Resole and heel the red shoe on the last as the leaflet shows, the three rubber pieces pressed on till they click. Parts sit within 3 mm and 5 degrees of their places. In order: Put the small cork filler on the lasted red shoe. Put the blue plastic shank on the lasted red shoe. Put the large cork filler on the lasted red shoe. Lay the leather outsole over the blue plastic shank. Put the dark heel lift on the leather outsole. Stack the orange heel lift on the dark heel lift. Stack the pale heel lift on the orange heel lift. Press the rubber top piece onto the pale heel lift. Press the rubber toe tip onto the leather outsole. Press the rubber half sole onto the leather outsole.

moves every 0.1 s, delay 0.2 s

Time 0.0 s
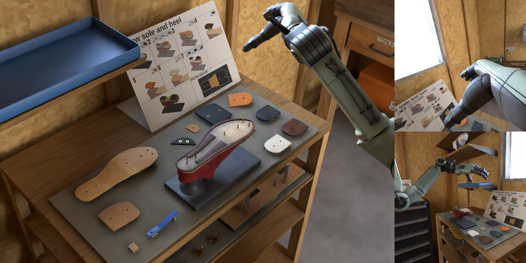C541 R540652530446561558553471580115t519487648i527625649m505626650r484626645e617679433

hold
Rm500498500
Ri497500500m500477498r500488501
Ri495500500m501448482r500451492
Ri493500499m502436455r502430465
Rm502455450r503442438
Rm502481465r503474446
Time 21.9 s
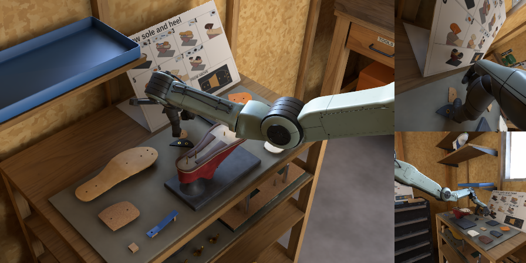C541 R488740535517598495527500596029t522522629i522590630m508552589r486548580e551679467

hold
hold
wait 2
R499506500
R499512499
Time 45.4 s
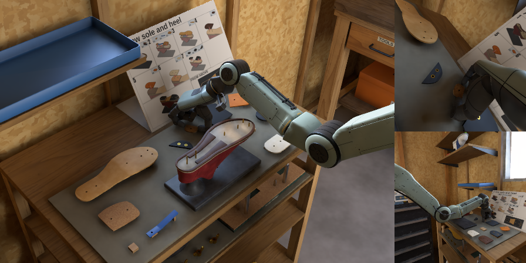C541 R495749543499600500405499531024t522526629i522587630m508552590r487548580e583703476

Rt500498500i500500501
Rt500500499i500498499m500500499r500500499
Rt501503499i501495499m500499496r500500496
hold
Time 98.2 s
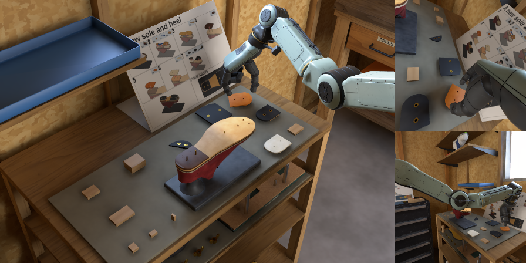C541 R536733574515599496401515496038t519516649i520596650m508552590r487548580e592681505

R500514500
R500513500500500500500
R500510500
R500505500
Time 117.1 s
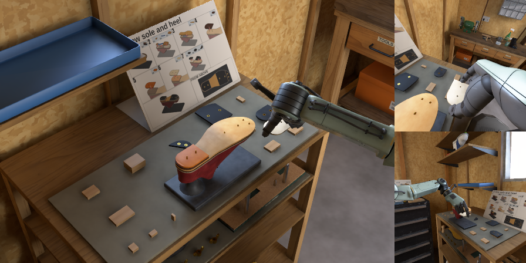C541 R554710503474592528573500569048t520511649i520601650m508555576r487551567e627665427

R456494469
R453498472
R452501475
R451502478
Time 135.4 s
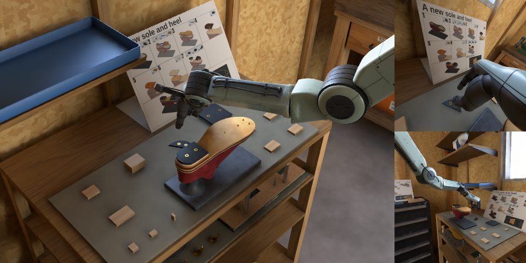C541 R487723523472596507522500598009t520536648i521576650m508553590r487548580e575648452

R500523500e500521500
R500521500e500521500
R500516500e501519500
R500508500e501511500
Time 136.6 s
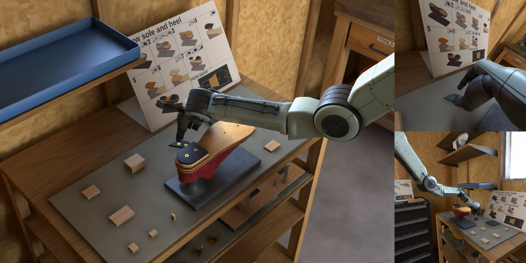C541 R487737523472596506522500598009t520536648i521576650m508553590r487548580e575659453

R499513500
R500511500
hold
Ri500501500
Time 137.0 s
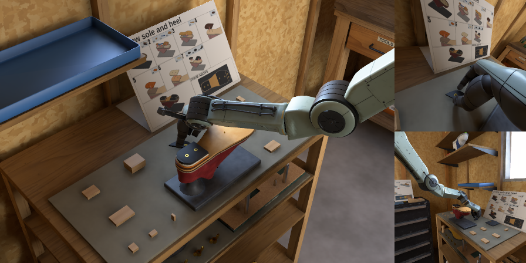C541 R487742523471596506521501598009t520536648i521576650m508553590r487548580e573657454

Rt500503500i500499500
Rt500505500
hold
Rt500503499i500496499
R500502500t500505498i501492498m500500497r500500498
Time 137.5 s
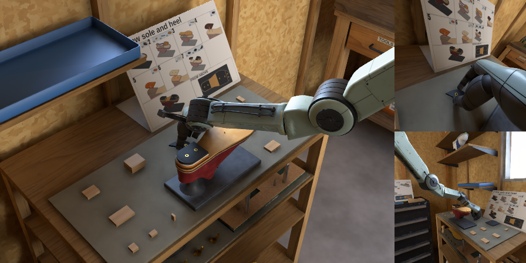C541 R487743523471596506521501598008t520536649i521576650m508553590r487548580e572657454

Rm500500496r500500496
Rt500506498
R501500499t500506499m500500497r500500497
Rt500506499i500495499m500500497r500501497
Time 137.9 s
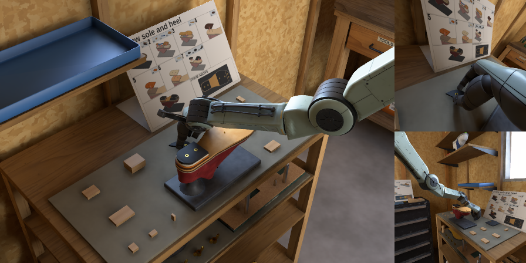C541 R487743523471596506521500598004t520539648i521572649m508553587r487548577e572657454

R500501500m500500496
R500501500t500505499i501494498m500500496r500501497
Rt500506498i501493497r500501497
Rt500507498i501492497m500500497
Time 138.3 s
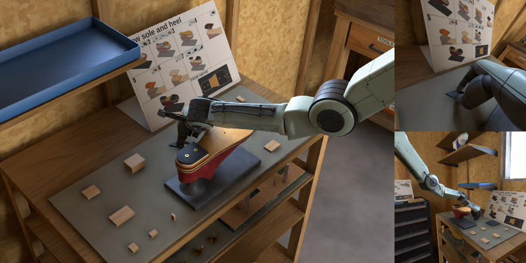C541 R487743523471596506521500598000t520542647i521570649m508553583r487549574e573657454

R500497500t500508497r500501498
R500490499t501509497i502490497m500501498r500501498
R501480499500502500500t501506498i501494498m500501497r500501498
R505471499500504500500t500502499i500498499r500501498
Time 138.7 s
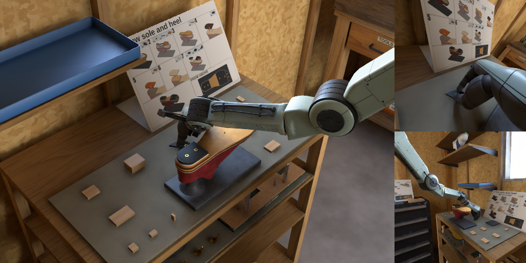C541 R487743523471596506521501598000t520542647i522570649m508553579r487550571e573658454

R508462498500507501500t500503499i500497499
R511456496501510501500t501505499i501495499
R514453495501512501500t501506498i501494498
R517454495500512501500t501508498i501492498m500500499r500500499
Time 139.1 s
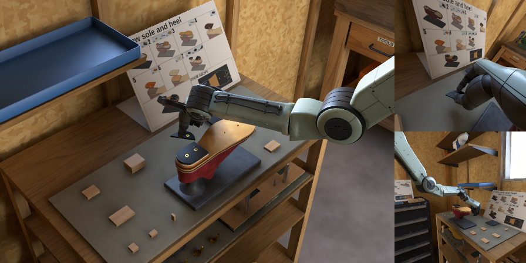C541 R489730523471595508527501596001t519542647i522570649m508554577r487552568e578661451

R521457494500513500500t501509497i501491497
R528464492500513500500t501511497i501490496
R535474490501513501500
R541488488501512500500i502490496
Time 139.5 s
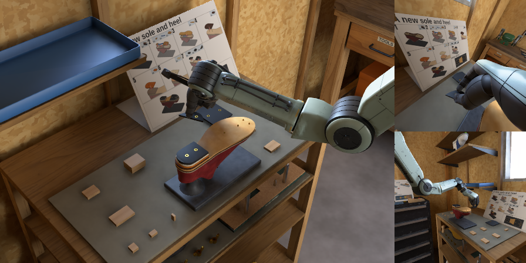C541 R497710520471595514545500589000t519542647i522569649m508554576r487552567e582664448

R544496487500512500500
R547499487500512500500
R545501488501511500500
R539503490501510500500
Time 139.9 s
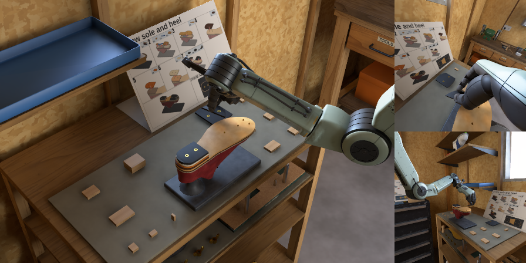C541 R514703515472594520561501580001t519542648i522569649m508554576r487552567e591670443

R528505493500507500500
R517508496500504499500
R508508498500502499500t502509497i501492497
Rt502504499i500497499
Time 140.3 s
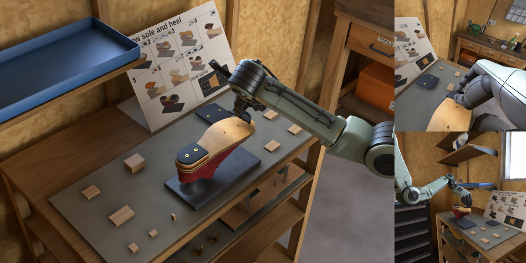C541 R531703511474593525571501571000t519542648i522569649m508554576r487552567e603674438

Rt502502499i500498499
R500500500t501502499m500500501
Rr500500501
Ri500498500
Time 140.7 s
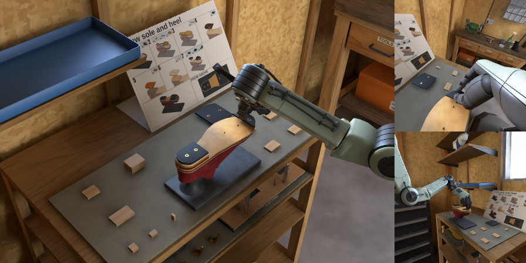C541 R533706510475594525572500569001t520542648i522569649m508554576r487552567e604674437

hold
hold
hold
R501501501499500501500
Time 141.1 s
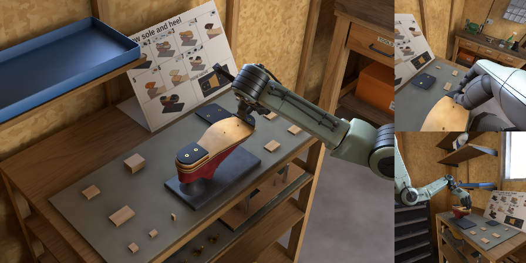C541 R533706510475594525572500569001t520542647i522570649m508554576r487552568e604674437

R502502502499500503500
R502503502499500503500
R502504501499500502500
R501505500
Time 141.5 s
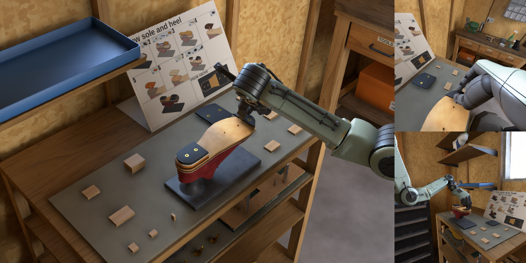C541 R533706511473593524572502569001t520542647i522570649m508554576r487552568e605675437

R500505500
hold
hold
hold
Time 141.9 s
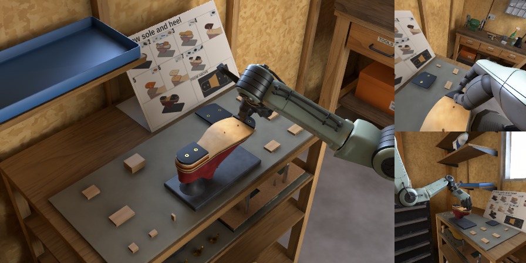C541 R534708511472593524572504569001t520542647i522569649m508554576r487552568e606675437

hold
Rt500504499i500496499
Ri500497499
hold
R500501500t501505499i501496498
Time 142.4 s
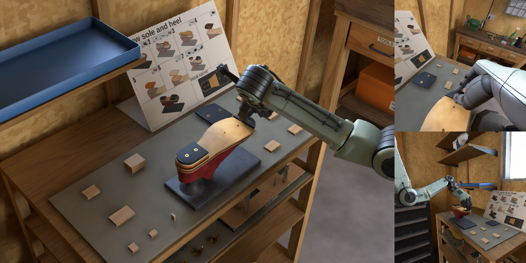C541 R534708511472593524572504569001t520542647i522569649m508554576r487552568e606675437

R500502500t500503499i500498499m500500499r500500499
R500505500t500504499i500497499
R500509500t501506499i501495499
R500513500t501508498i501494498
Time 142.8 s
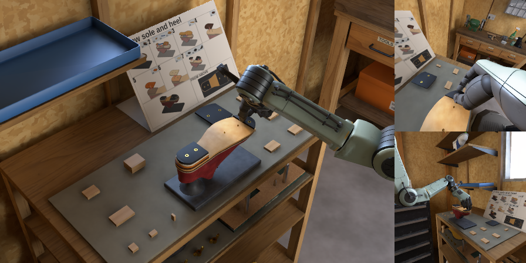C541 R534708511472593524572504569001t520541647i522569649m508554576r487552567e606675437

R499515500t500509498i501492498
R499516500t500511497i501491497
R499516500499499499500t500512496
Ri501491497
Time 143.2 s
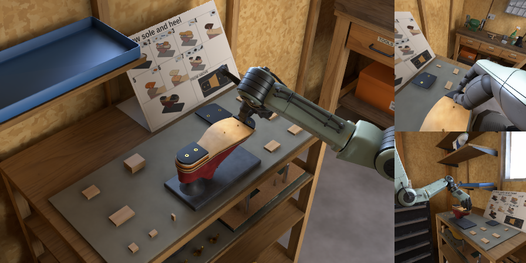C541 R534709511471592525572504569001t520541648i522569649m508554576r487552567e607675437

hold
hold
R498511500
R498506500
R498502500
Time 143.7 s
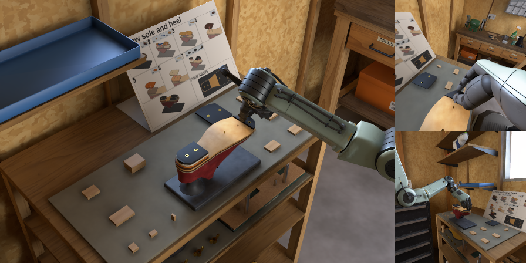C541 R534709511470592525572504570001t521541648i522568648m508554576r487552567e607675436

R499499500
R499499500t501507498i501495498m500500502r500499503
R499498500t500499500i500503500m500499508r500499506
R499496500t500493501i499509501m500500509r500496509
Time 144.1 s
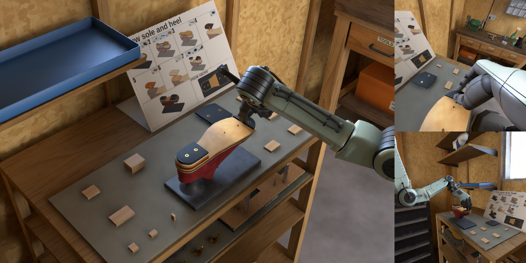C541 R534708511472593524572504570001t520542648i522569649m508554576r487551568e607675437

R500495500t499491501i498510501m500499510r500497508
R500497500t499493501i498506501r500499506
Rm500499504
hold
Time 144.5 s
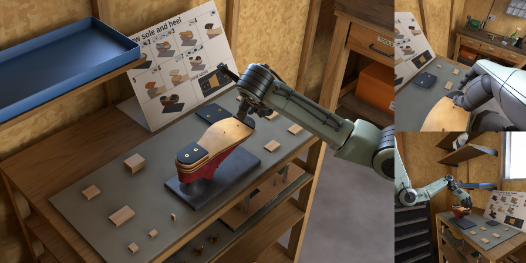C541 R534707511471593524572504570011t519535648i521578650m508553587r487548577e606675437

Rr500500501
R500499500t500501500
R500493500
R500487501t501499500i500502500
R500487504500498500500t500495500i499505500
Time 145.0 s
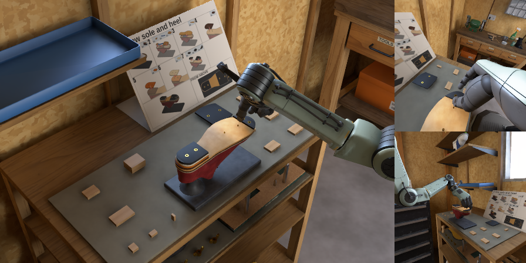C541 R534706511471593524572504570013t519534649i520579650m508552589r487548580e606675437

R499491508500494500500t500491500i499508500
R497496514500491499500t500489500i499510500
R496500518500488499500t500489500i499511500
R494502521500485499500t500489500i500511500
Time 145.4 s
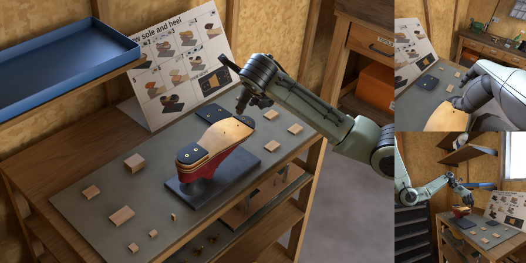C541 R533701513470593522567504574022t519527649i520585650m508552589r487548580e605675438

R494502524500484499500t500489500i500511500
R494503525500483500500t500489500i500510500
R494505524500483500500
R493507522501483499500
